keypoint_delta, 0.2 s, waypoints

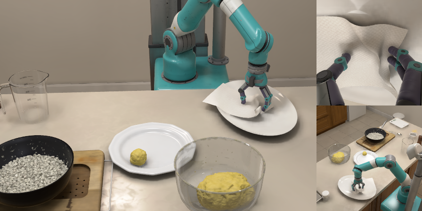R 294 893 1450, 0 100 0, 84 0 -54, 62, tips 0 -39 123, 10 37 123, -10 38 123. Camera 916, -2 52 85, 100 3 0

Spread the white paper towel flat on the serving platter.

R500505500496500502504500498t500500500i500500500m500500500
